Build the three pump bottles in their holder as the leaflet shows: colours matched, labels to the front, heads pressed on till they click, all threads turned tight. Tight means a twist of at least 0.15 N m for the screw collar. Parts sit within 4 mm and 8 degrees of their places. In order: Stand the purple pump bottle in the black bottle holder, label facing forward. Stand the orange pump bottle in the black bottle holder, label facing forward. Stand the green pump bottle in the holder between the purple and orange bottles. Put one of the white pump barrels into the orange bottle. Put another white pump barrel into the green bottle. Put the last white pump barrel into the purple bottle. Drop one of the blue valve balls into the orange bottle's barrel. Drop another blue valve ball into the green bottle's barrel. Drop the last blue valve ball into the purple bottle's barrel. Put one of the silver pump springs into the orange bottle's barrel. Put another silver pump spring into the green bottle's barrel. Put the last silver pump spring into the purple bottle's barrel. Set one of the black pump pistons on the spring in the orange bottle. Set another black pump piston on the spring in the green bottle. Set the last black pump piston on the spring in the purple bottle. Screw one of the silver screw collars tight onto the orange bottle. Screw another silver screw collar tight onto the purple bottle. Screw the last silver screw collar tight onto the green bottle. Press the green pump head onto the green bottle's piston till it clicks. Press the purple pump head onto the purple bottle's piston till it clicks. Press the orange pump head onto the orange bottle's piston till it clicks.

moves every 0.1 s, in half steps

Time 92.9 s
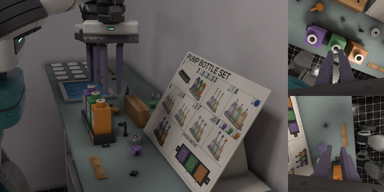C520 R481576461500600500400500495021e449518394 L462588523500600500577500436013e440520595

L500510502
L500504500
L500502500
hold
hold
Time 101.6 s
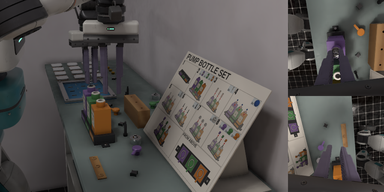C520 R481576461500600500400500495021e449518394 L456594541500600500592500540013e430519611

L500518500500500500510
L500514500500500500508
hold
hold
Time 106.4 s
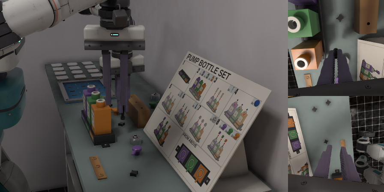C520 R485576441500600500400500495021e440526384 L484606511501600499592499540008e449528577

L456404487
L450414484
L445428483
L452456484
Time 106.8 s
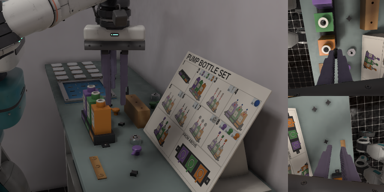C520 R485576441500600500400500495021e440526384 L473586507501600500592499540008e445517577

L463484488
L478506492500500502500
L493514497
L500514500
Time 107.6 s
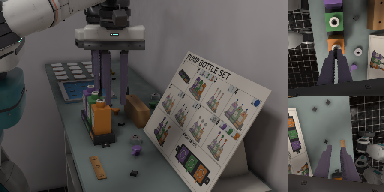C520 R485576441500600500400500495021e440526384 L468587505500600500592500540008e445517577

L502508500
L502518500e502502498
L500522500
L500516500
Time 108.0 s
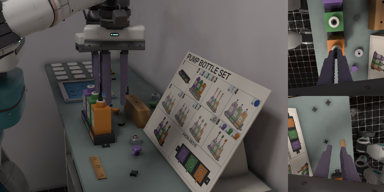C520 R485576441500600500400500495021e440526384 L468591505500600500592500540008e445517577

L500510500
hold
hold
hold
L502506500
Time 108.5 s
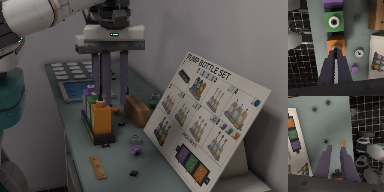C520 R485576441500600500400500495021e440526384 L468592505500600500592500540008e446518577

L502512500500500500511
L500510500
hold
hold
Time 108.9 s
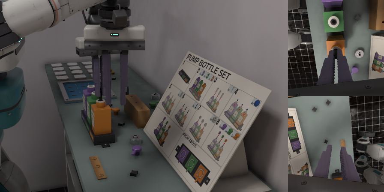C520 R485576441500600500400500495021e440526384 L468593505500600500592500540008e446519577

hold
hold
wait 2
L500472500
L501446506
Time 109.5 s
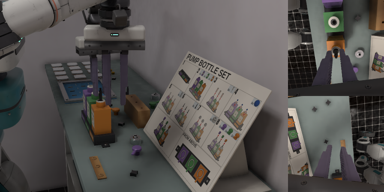C520 R485576441500600500400500495021e440526384 L468591505500600500592500540019e446518577

L508454539
L514478575
L518496596
L519506598500500502503
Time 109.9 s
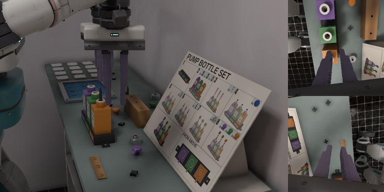C520 R485576441500600500400500495021e440526384 L470585516501600500592500540019e442516589

L518512596
L518516596502500500504e470514570
L519520598e467514566
L518522596e466520562
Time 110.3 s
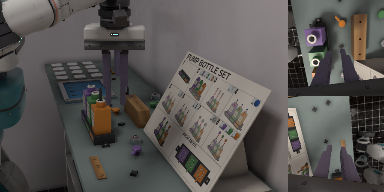C520 R485576441500600500400500495021e440526384 L474587538500600500592500540023e435520605

L518526594e467524556
L518530594e466524552
L518532592e467524546
L520536592e468526542
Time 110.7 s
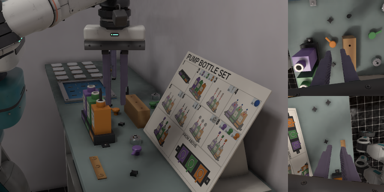C520 R485576441500600500400500495021e440526384 L479594562500600500592500540023e427526617

L519542588e471528537
L516550583e474528532
L513558573
L511562559
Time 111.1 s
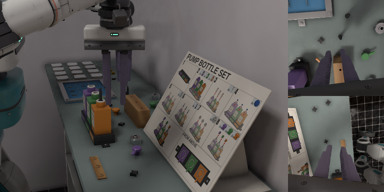C520 R485576442500600500400500495021e440526384 L482605580500600500592500540023e421532624

L508554535500500500500
L505542515
L501524506
hold
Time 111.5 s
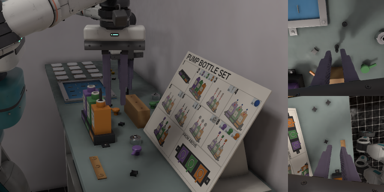C520 R485576441500600500400500495021e440526384 L483615585500600500592500540023e421537625

hold
hold
hold
hold
L502518502
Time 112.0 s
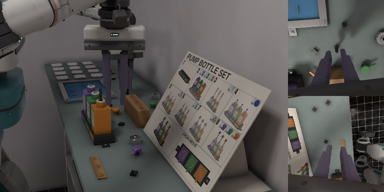C520 R485576441500600500400500495021e440526384 L483615585500600500592500540023e421537626

L503536503
L502540502
L502534500
L500520500
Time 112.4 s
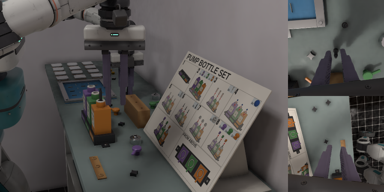C520 R485576441500600500400500495021e440526384 L484623586500600500592500540023e422540625

hold
hold
L500500500500500500477
hold
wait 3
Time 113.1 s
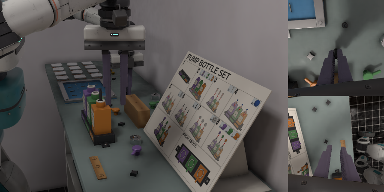C520 R485576441500600500400500495021e440526384 L484623586500600500592500540008e422540625

hold
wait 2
L496472491
L492442479
L485428458e502462491
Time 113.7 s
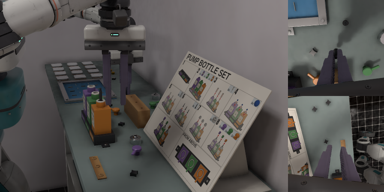C520 R485576442500600500400500495021e440526384 L483617583500600500592500540008e421538625

L479428439
L474434426
L471440420
L470444416
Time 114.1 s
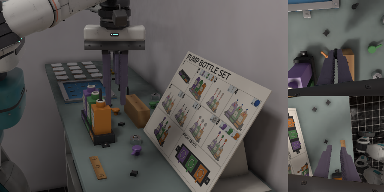C520 R485576441500600500400500495021e440526384 L477602568500600500592500540008e424530621

L470448416
L470452414
L469454411e527462453
Re496494499 L468458409e528460447
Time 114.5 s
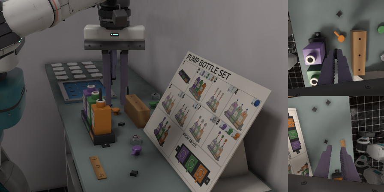C520 R485576442500600500400500495021e440526384 L471591549500600500592500540008e430522612

R500500500 L468462409
L467468413
L470474418
L478488435
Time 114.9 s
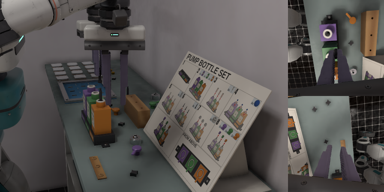C520 R485576442500600500400500495021e440525384 L464584530500600501592500540008e436516599

L484502454
L491510477
L498516492
L500516500
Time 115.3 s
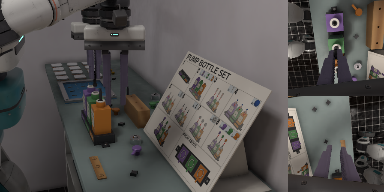C520 R485576442500600500400500495021e440525384 L462585523500600500592500540008e439516595

L500510502
L500504502
L500502500
hold
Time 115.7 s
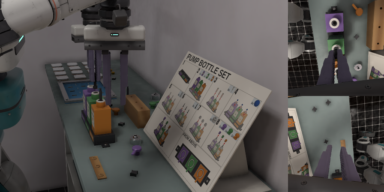C520 R485576442500600500400500495021e440525384 L462587523500600500592500540008e439516595

hold
L500508500
L502518500
L502520500
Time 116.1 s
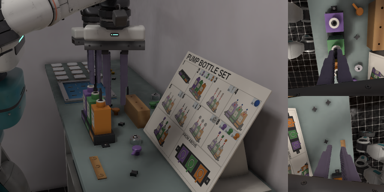C520 R485576442500600500400500495021e440525384 L462590523500600500592500540008e439517595

L500518500
hold
hold
hold
L500508500
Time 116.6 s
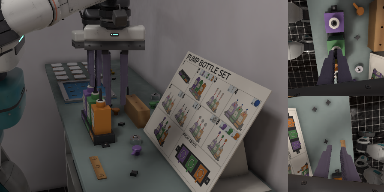C520 R485576442500600500400500495021e440525384 L462591523500600500592500540008e440518595

L500514500500500500511
L500510500
hold
hold
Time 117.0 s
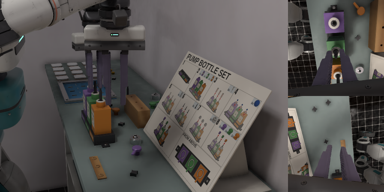C520 R485576442500600500400500495021e440525384 L462593523500600500592500540019e440519595

hold
hold
L502472500
L503446505
L511454541e476480530
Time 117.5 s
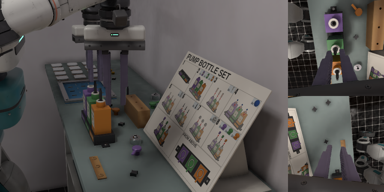C520 R485576441500600500400500495021e440525384 L462586525500600500592500540019e439517595

L521478577
L527496597
L527508599500500500503
L527512597
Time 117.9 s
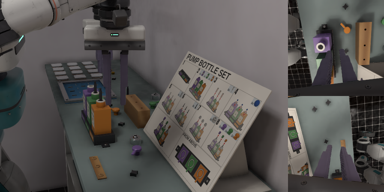C520 R485576442500600500400500495021e440525384 L468586546500600499592500540019e431519609

L527516597502500500504
L529520596
L528522594e466520540
L528524594e465516536
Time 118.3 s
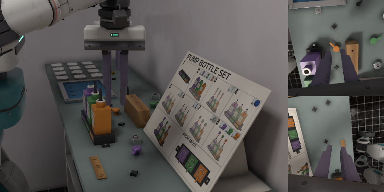C520 R485576442500600500400500495021e440525384 L473589564500600500592500540023e423524620

L526528595
L526534593
L525538591
L525542589
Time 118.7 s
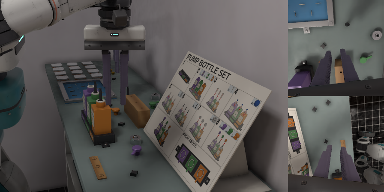C520 R485576442500600500400500495021e440525384 L480598587500600500592500540023e417530627

L524548585
L522556573
L516560558
L512556536
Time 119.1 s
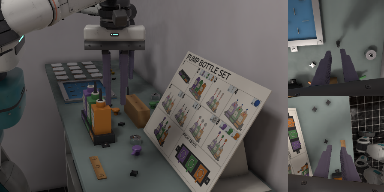C520 R485576442500600500400500495021e440525384 L484610602500600500592500540023e414537630

L506544519
L501524506
L500508500
hold
hold
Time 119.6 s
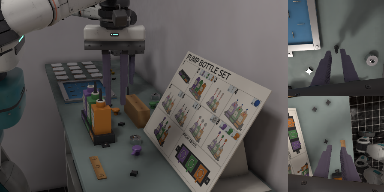C520 R485576442500600500400500495021e440525384 L484615603500600500592500540023e414539630

L502516500
L502534502
L502540502e507506496
L502534500
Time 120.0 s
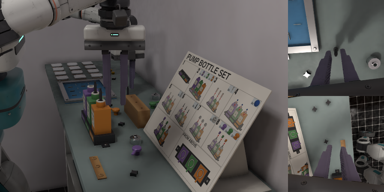C520 R485576442500600500400500495021e440525384 L485621604500600500592500540023e415541630

L500518500
hold
L500500500
L502500498500500500477
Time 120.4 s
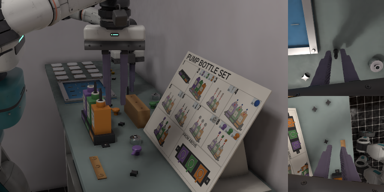C520 R485576442500600500400500495021e440525384 L484623604500600500592500540023e415541630

hold
L500500500
hold
hold
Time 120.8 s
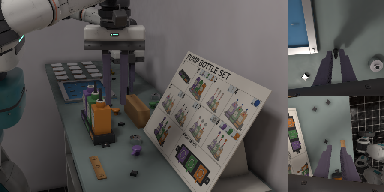C520 R485576442500600500400500495021e440525384 L485623603500600500592500540017e416541629

hold
hold
hold
L496470491
L489440478
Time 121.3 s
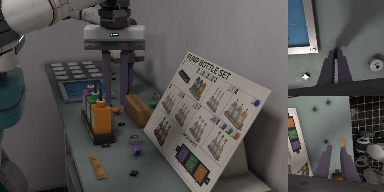C520 R485576442500600500400500495021e440525384 L484621603500600500592500540007e415540630

L479428458
L471428439
L466434426
L463440420
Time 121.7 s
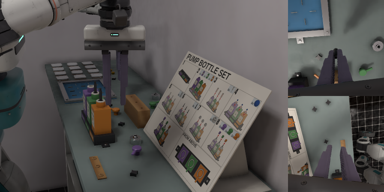C520 R485576442500600500400500495021e440525384 L479605590501600501592499540007e414534629

L462446416
L461448414e516466480
L459452413e521464475
L458456411e523466473
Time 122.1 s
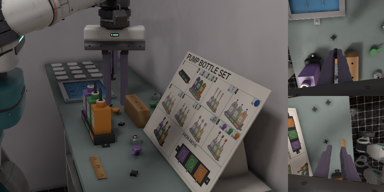C520 R485576442500600500400500495021e440525384 L470594571501600501592499540007e418527625

L458460409
L458462409
L459466413
L462474418
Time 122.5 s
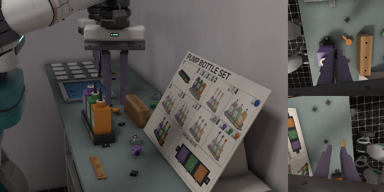C520 R485576442500600500400500495021e440525384 L462586554500600501592499540007e424520617

L469488433
L480502453
L489512476
L496516493
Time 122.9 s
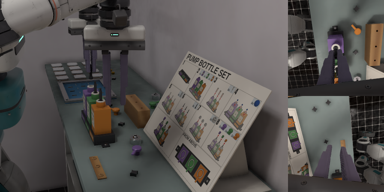C520 R485576441500600500400500495021e440525384 L456585541500600501592500540007e429517610

L500514500e498500502
L502510502
hold
hold
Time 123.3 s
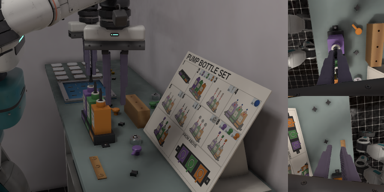C520 R485576442500600500400500495021e440525384 L456587541500600500592500540007e429517611

L500500500
hold
L500502500
L500510500
L500518500
L500520500
